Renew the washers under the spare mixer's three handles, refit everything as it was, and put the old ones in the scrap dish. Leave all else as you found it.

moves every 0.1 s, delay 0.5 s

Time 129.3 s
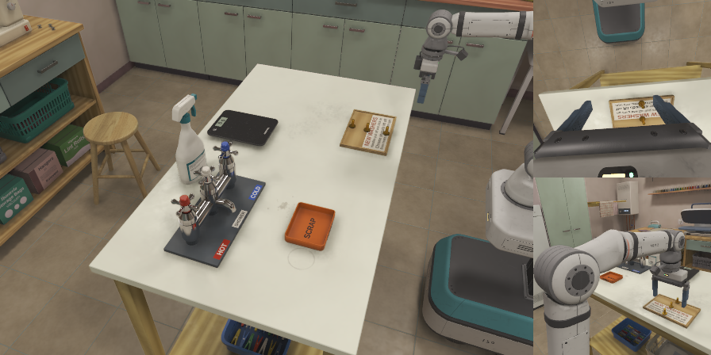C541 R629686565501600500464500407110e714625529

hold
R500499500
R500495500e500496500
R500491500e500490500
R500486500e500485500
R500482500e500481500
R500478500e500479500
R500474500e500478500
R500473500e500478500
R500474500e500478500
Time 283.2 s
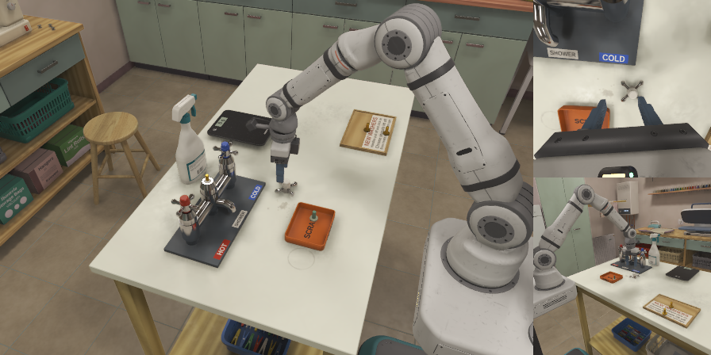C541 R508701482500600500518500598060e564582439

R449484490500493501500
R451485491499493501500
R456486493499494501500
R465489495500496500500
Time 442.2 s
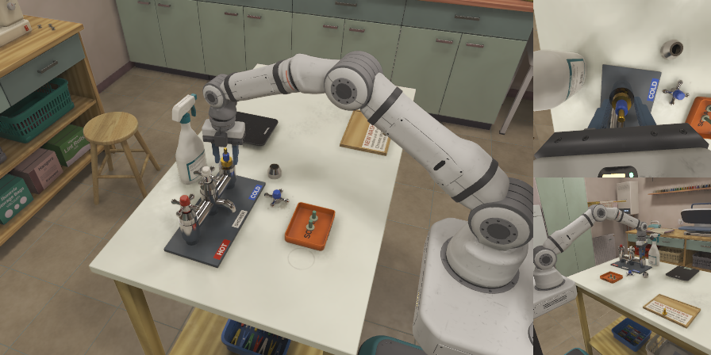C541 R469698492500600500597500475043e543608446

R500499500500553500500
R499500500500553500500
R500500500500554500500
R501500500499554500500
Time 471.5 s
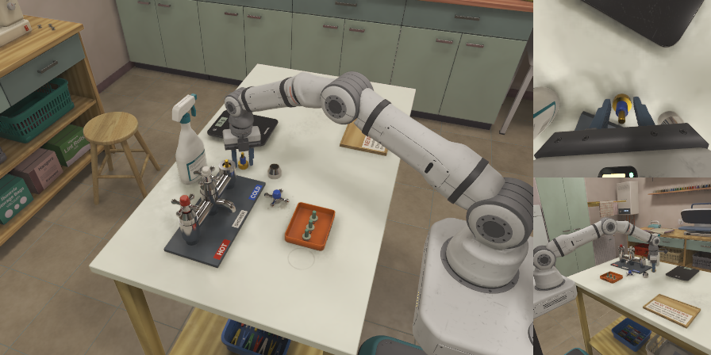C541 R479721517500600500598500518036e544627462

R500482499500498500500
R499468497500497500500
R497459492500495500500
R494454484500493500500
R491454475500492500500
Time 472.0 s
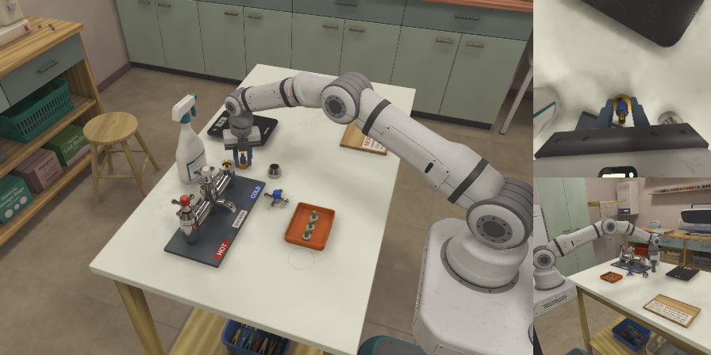C541 R479721517500600500598500518030e544627462

R487459466500492500500
R485466462500492500500
R484475461499493500500
R486483465499494500500
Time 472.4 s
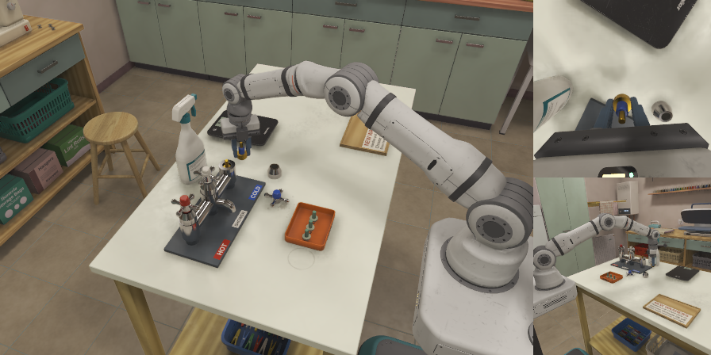C541 R478708515500600500597500523030e546620460

R490495476500495500500
R495504486500496500500
hold
R500502498
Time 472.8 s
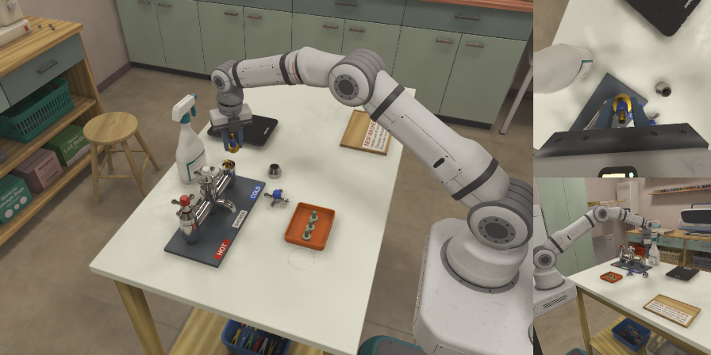C541 R473692501500600500594500535030e546609451

hold
hold
hold
R500500501
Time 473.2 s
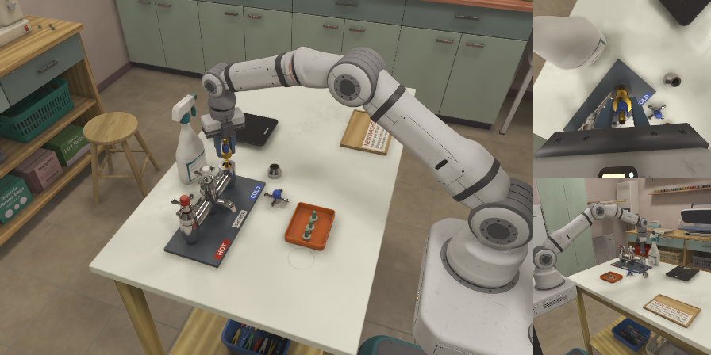C541 R469691492500600500591500541030e544605445

R500502500
R500504500
R500505500
R500505500
R501505500
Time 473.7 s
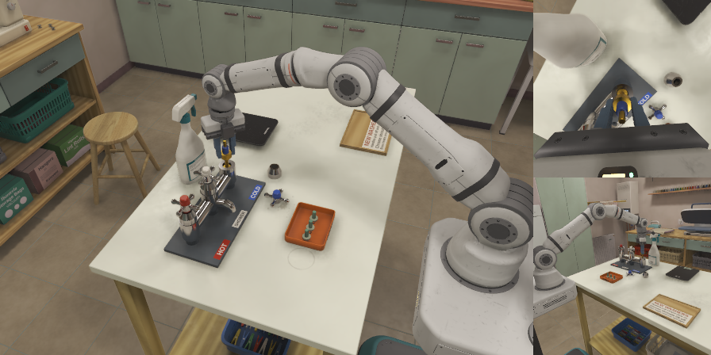C541 R469691492500600500591500541030e544605445

R501505500
R500504500
R500504500
R500505500
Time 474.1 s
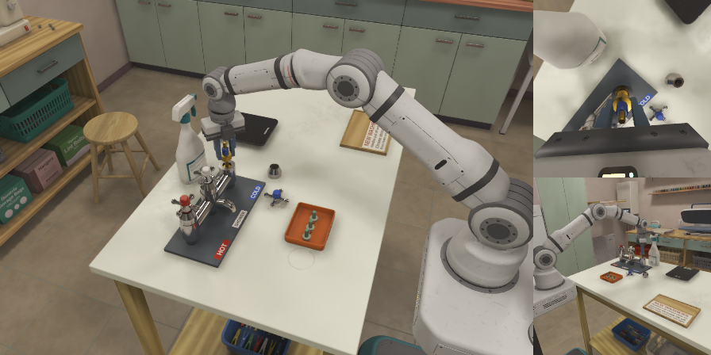C541 R469693492500600500591500541030e544606445

R501506499
R500505500
R500504500
hold
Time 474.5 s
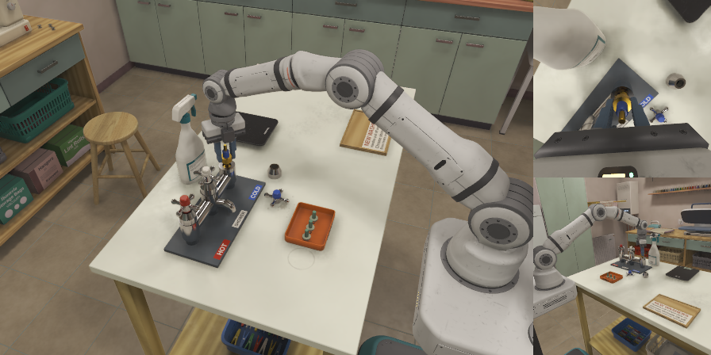C541 R469695492500600500591500541030e544607446

R500497499
hold
hold
hold
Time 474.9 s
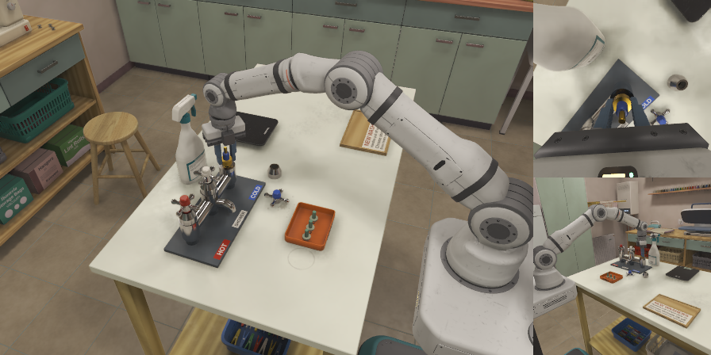C541 R469697492500600499591500541030e543607446

hold
hold
R500500500500513500500
R500501501500527500500
R501500500500540500500
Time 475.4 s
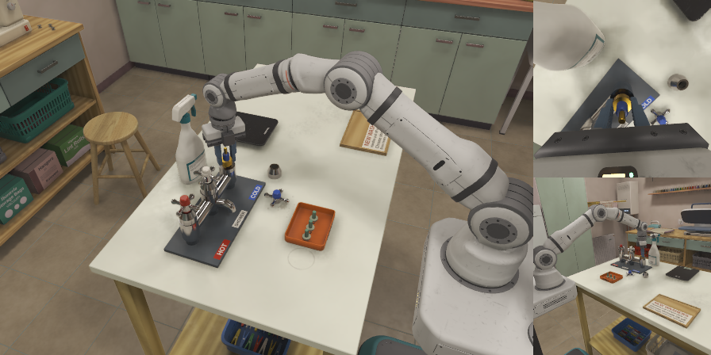C541 R469698492500600500591500541030e543608446

R500500499500548499500
R500499500500553500500
R500500500499554500500
R500499499499554501500
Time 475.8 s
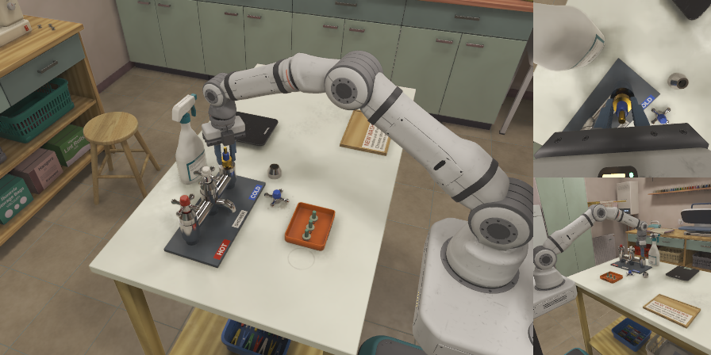C541 R469697492500600500594500535030e543607446

R500499500500554500500
R499498500500554500500
R499498500500554500500
R499498500500554501500
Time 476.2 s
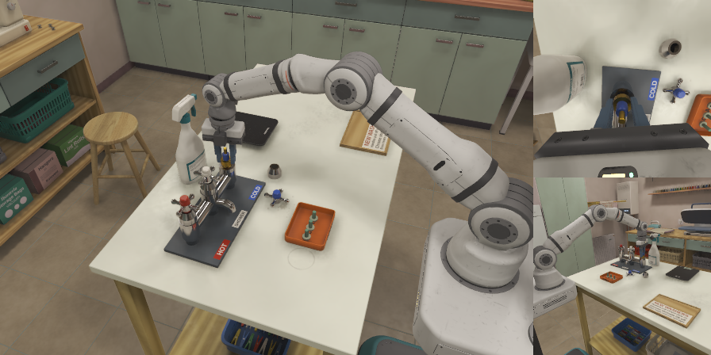C541 R469697492501600500596500471030e543608446

R499498500500554501500
R499498500500555501500
R499498500500555501500
R499498500500554501500
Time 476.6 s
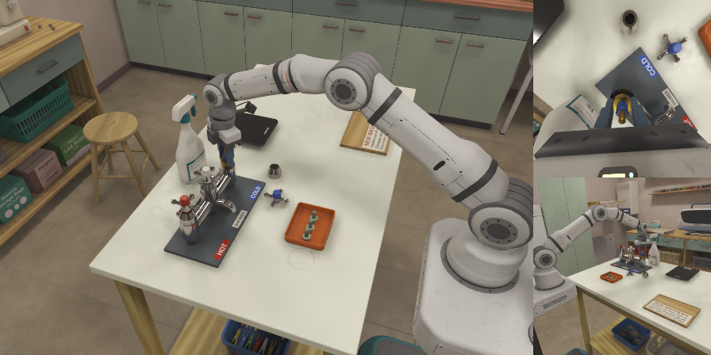C541 R469698492501600500548500413030e543608446

R499498501500554501500
R499498501500554501500
R499498501500554501500
R499498501500554501500
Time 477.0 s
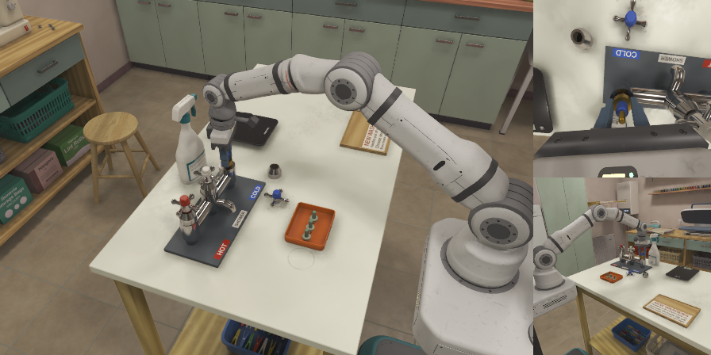C541 R469698492501600500473500404030e543608446

R499498501500555501500
R500498501500555501500
R500498501501554501500
R500498501501554501500
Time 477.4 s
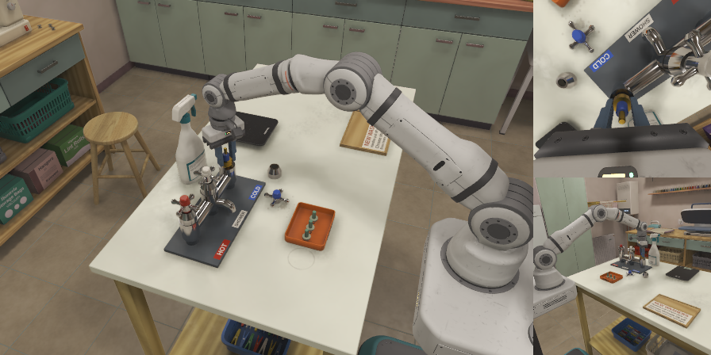C541 R469698492501600500414501450030e543608446

R500498501501553501500
R500498501501546501500
R500498501501535501500
R501498501501520501500
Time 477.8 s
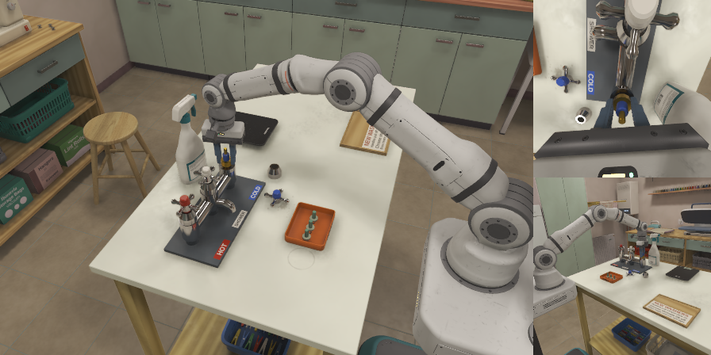C541 R469698492501600499403501525030e543608446

hold
hold
hold
R501499500500500500500
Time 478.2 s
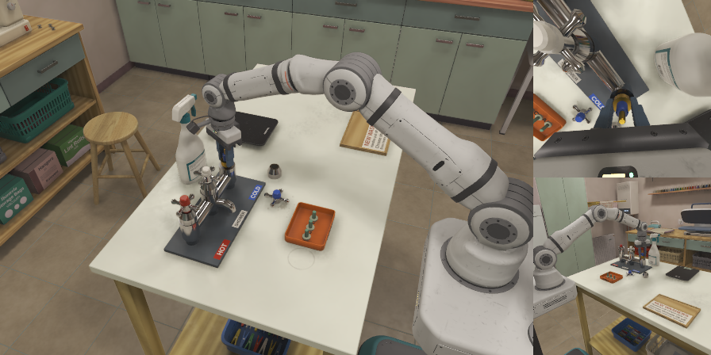C541 R469698492501600499444501583030e543608446

hold
hold
hold
hold
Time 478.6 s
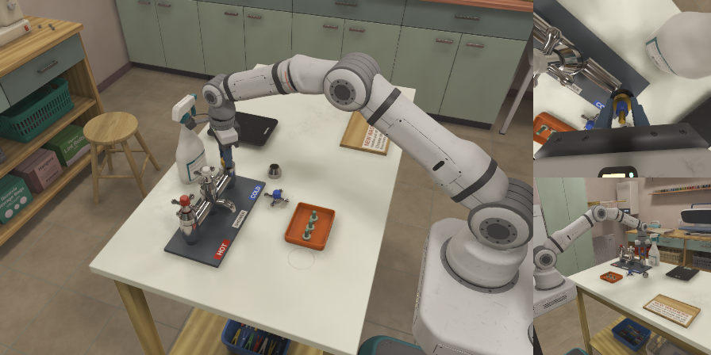C541 R469698492501600499460501592030e543608446

hold
hold
hold
R501499500500500500513
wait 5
R500500500500497500500
R500499500501486500500
R500499500501473500500
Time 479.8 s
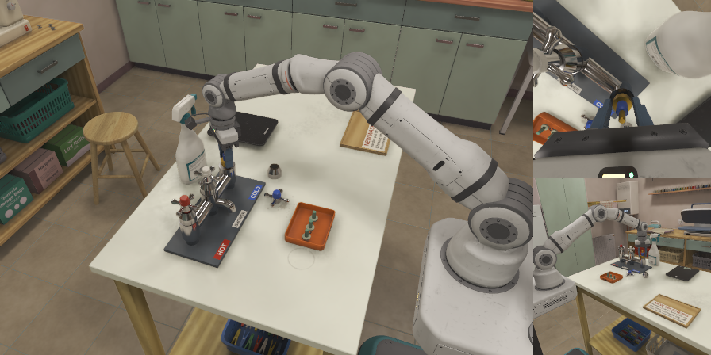C541 R469698492501600499460501592042e543608446

R500499500500459500500
R500499500500451500500
R500500500500447500500
R500499500500446500500
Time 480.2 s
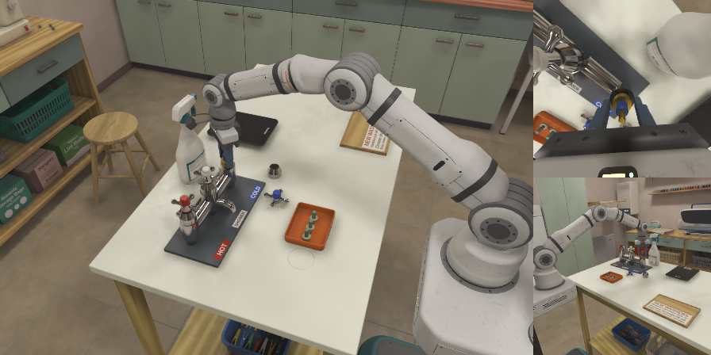C541 R469698492501600499457501590043e543608446

R500500500500446500500
R500500500500446500500
R501500500500446500500
R501499500500446500500
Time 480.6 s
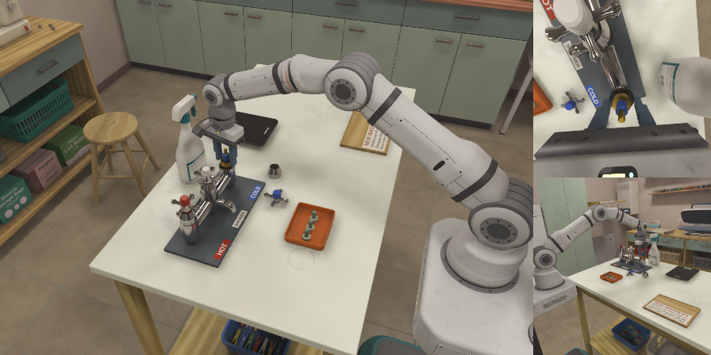C541 R469697492500600500414500550043e543608446

R500499500501446500500
R500500500501445500500
R500500499500445500500
R500500500500446499500
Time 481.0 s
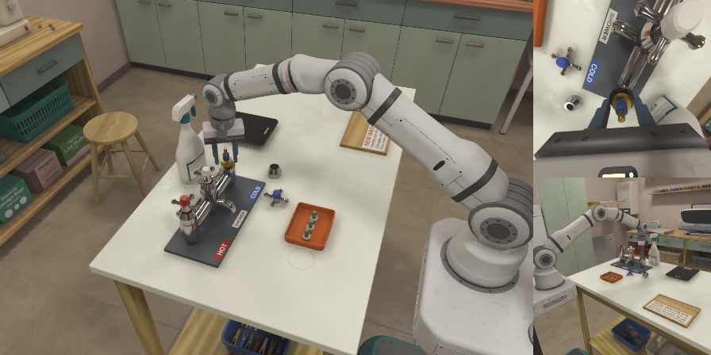C541 R469697492500600500403500475043e543608446

R500500500500446500500
R500500500500446500500
R501499500501446500500
R501499500501446500500
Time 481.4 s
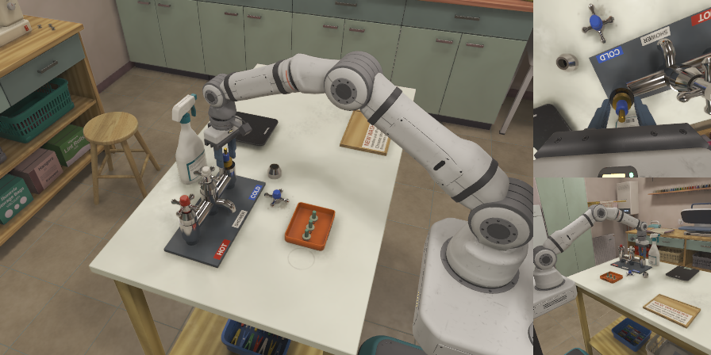C541 R469697492500600500448500414043e543608446

R500499500500446500500
R500500500500446500500
R500500500501446500500
R500500499501445500500
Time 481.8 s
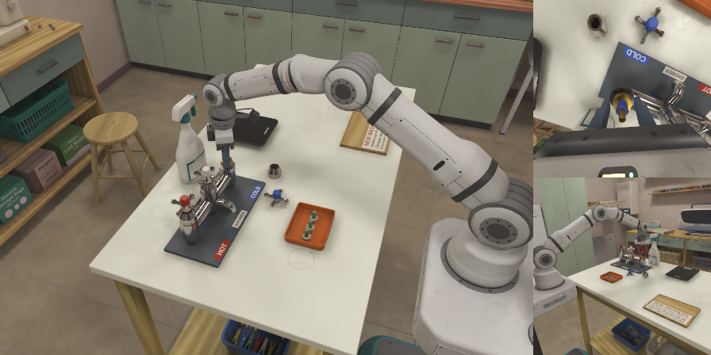C541 R469697492500600499523499403043e543608446

R500499500500445500500
R500500501500448499500
R501500501500456500500
R500500499500467500500
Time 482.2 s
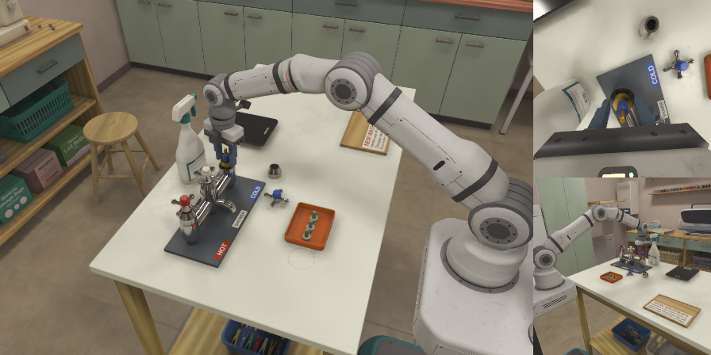C541 R469698492500600499584500446043e543608446

R500499499500482500500
hold
R500500500500499500500
R501499500500500500478
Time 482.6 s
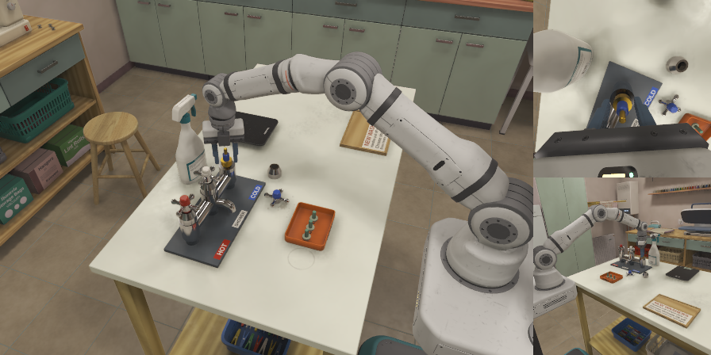C541 R469697492501600500598499519043e543608446

hold
hold
R500500500
hold
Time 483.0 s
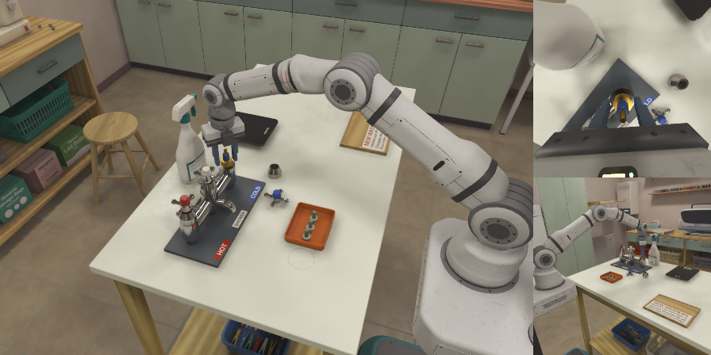C541 R469697492501600500591500541043e543608446

hold
R500500500500503500500
R500500500500514500500
R500500500500527500500
R500500500500540501500
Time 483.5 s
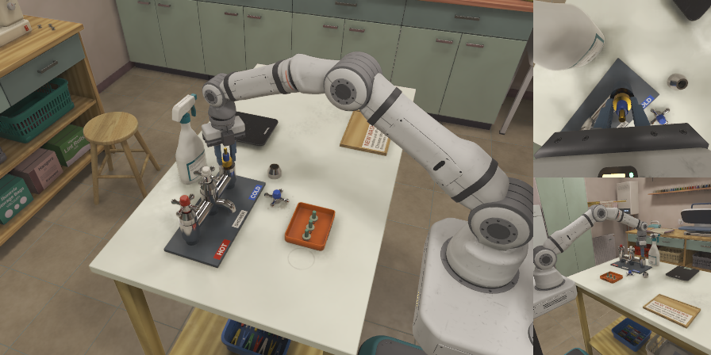C541 R469697492501600500591500540030e543608446

R500500500500549501500
R500500500500553500500
R500500500500554501500
R500500500500554501500
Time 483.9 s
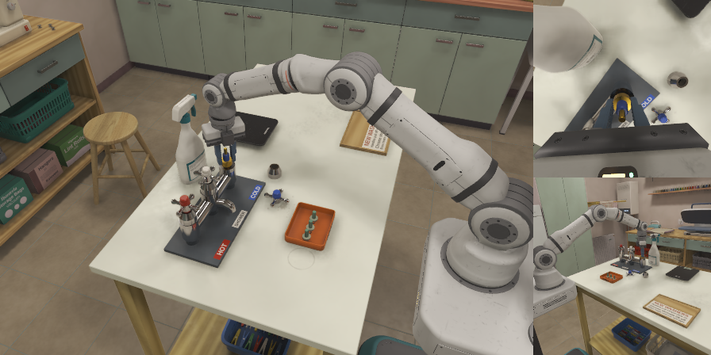C541 R469697492501600500594500533030e543608446

R500500500500554501500
R500500500500554501500
R500500500500555501500
R500500500500555501500
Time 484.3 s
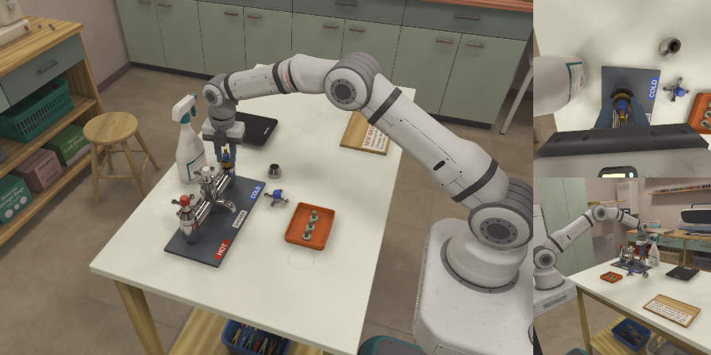C541 R469697492501600500595499470030e543608446

R500500500500554501500
R500500500500554501500
R500500500500554501500
R500500500500554501500
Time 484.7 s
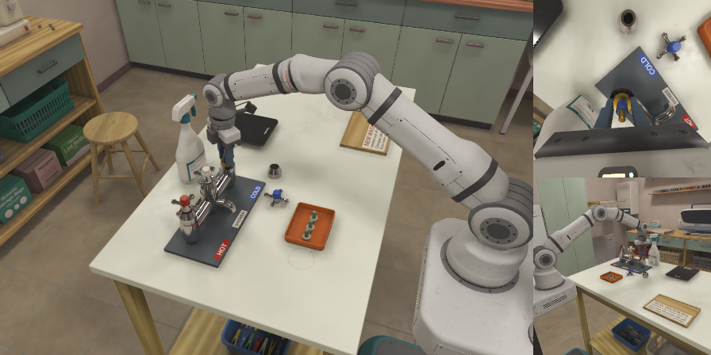C541 R469697492501600500547499412030e543608446

R500500500500554501500
R500500500500555501500
R500500500500555501500
R500500500500554501500
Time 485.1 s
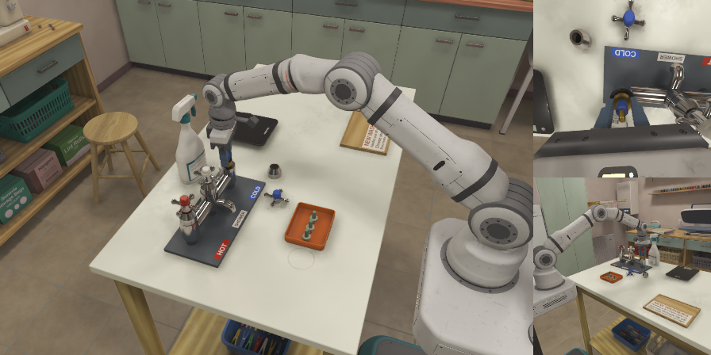C541 R469697492501600500472500404030e543608446

R500500500500554501500
R500500500500554501500
R500500500500554501500
R500500500500554501500
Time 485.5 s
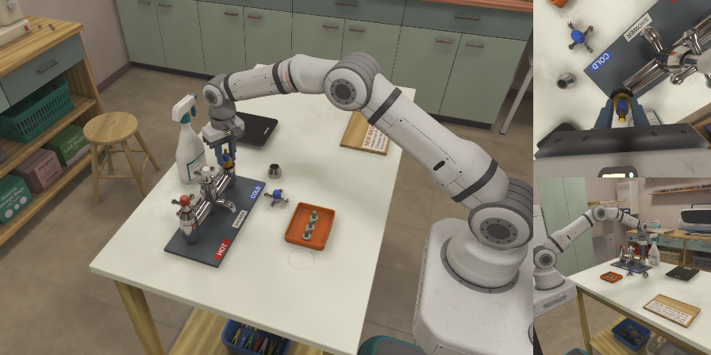C541 R469697492501600500413500451030e543608446

R500500500500553501500
R500500500500545501500
R500500500500534501500
R500500500500518501500
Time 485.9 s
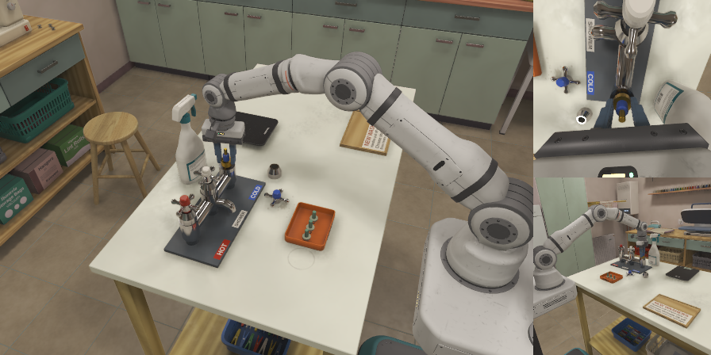C541 R469698492501600500404501526030e543608446

hold
hold
R500500500500500500513
hold
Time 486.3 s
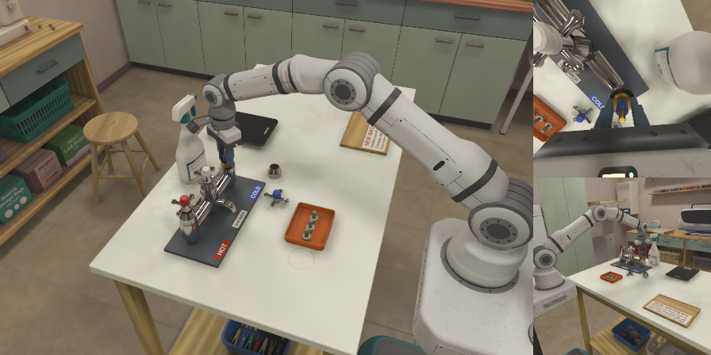C541 R469698492501600499445501584030e543608446

hold
hold
hold
hold
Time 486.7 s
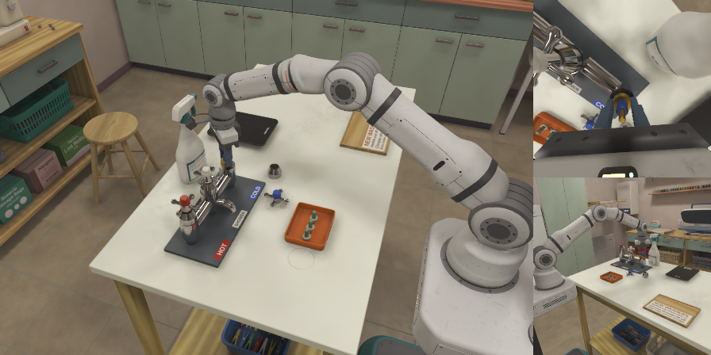C541 R469698492501600499459501591030e543608446

R500500500500497500500
R500500500500486500500
R500500500500473500500
R500499500501460500500
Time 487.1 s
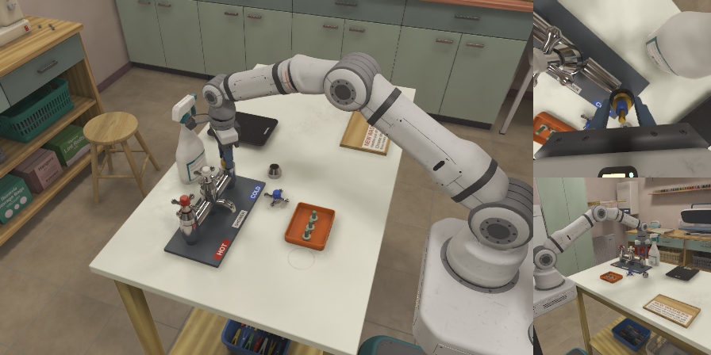C541 R469698492501600499460501591043e543608446

R500499500501451500500
R500499500500447500500
R501500500500446500500
R501500500500446500500
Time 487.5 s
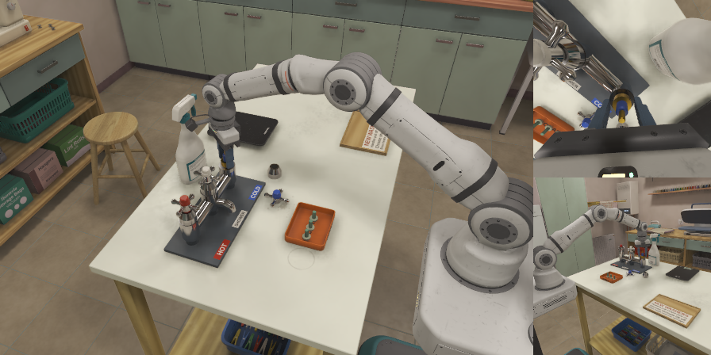C541 R469698492501600499448501585043e543608446

R500500500500446500500
R500500500500446500500
R500500500500446500500
R500499500500446500500
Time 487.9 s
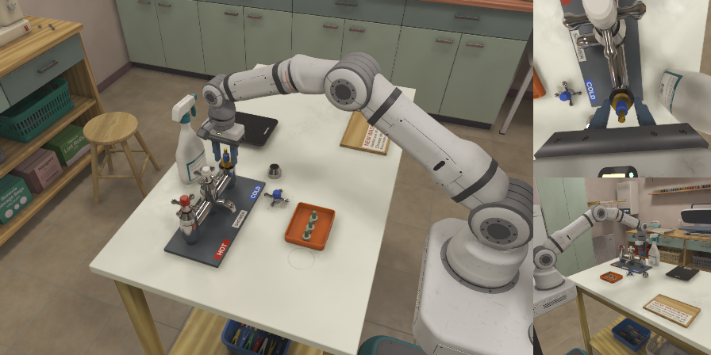C541 R469698492500600500405500532043e543608446

R500499500501446500500
R500500500501445499500
R500500500501445499500
R500500500500446500500
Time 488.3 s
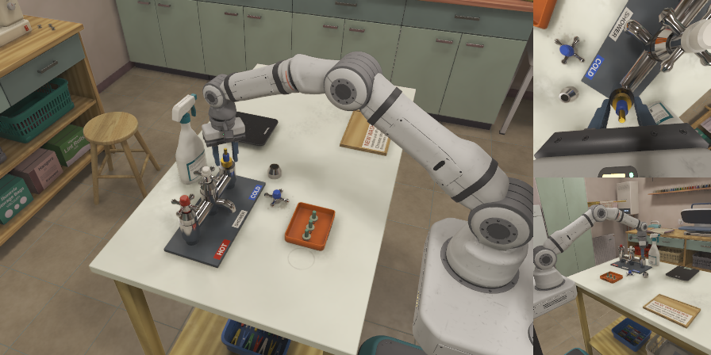C541 R469698492500600500410500457043e543608446

R501500500500446500500
R501499500500446500500
R500499499500446500500
R500500500500446500500
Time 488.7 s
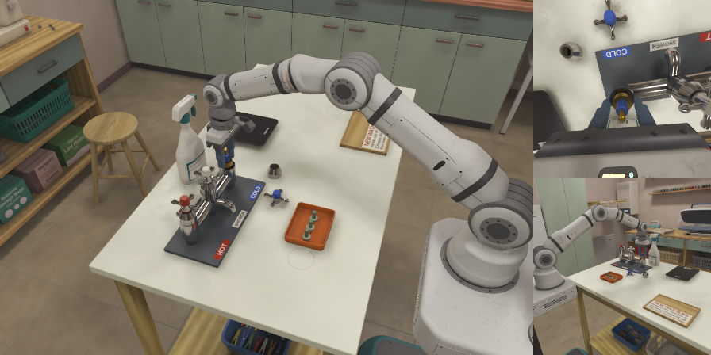C541 R469698492500600500466500406043e543608446

R500500500501446500500
R500500500501446500500
R500499500501446500500
R501500500500446500500
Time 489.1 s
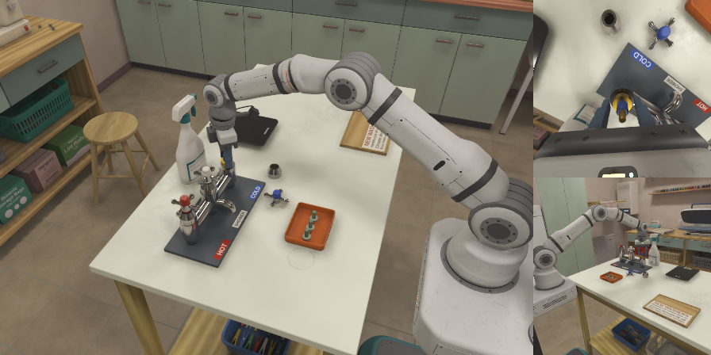C541 R469698492500600500541500409043e543608446

R501500500500448500500
R500500500500455500500
R500499500501466500500
R500499500500482500500
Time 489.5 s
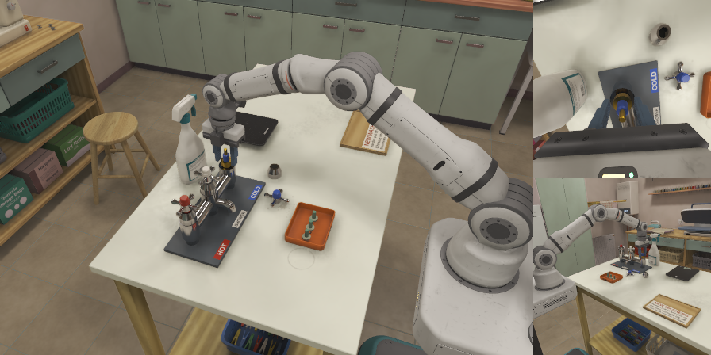C541 R469698492500600500593500463043e543608446

R500499500500494500500
R500500500
R500500500500500500478
hold
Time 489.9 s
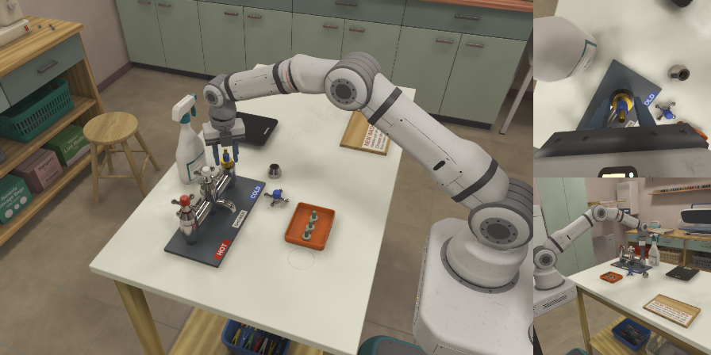C541 R469698492500600500595500531043e543608446

hold
hold
hold
hold
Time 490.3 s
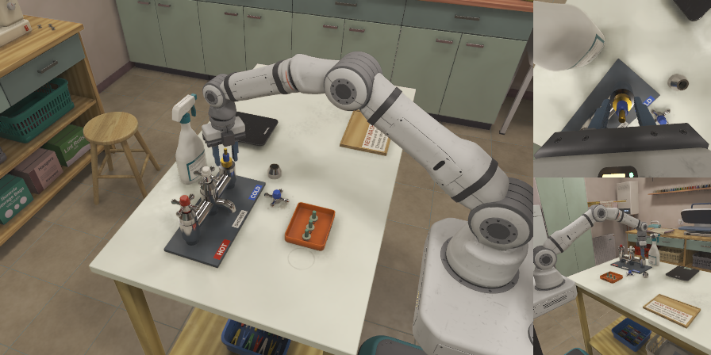C541 R469698492500600500591500540043e543608446

R500500499500503500500
R500500499500514500500
R500500499500527500500
R500500499500540500500
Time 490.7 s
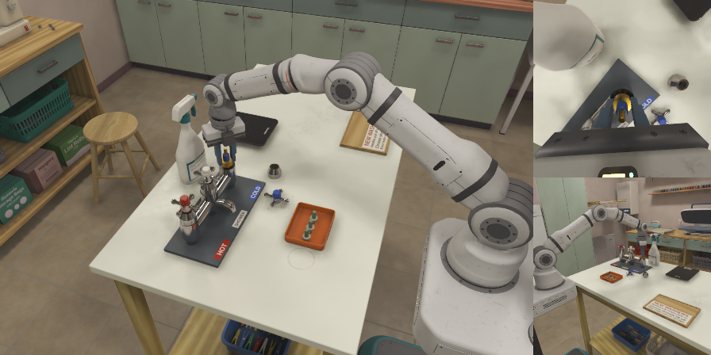C541 R469698492500600500591500541030e543608446

R500500499500549500500
R500500499500554500500
R500500499500554500500
R500500499499554500500
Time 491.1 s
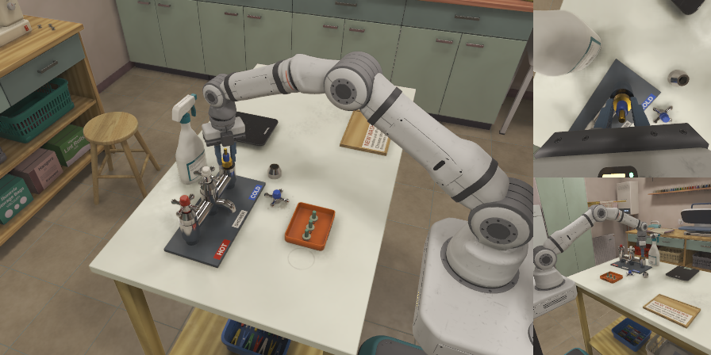C541 R469698492500600500596500528030e543608446

R499500499499555501500
R499500499500555501500
R499500500499554501500
R499500500499554501500
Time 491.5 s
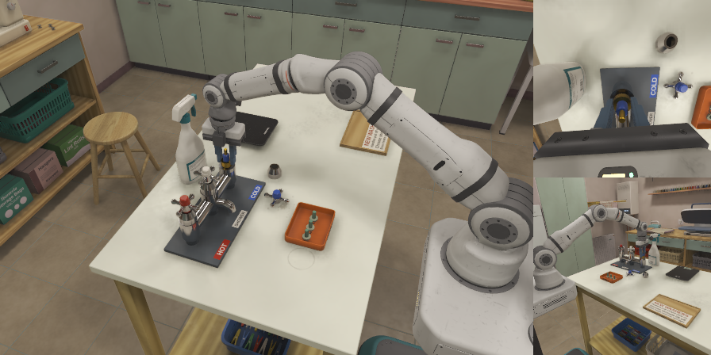C541 R469698492500600500592500460030e543608446

R499500500500554501500
R499500500500555501500
R499500500500555501500
R499500501500554501500
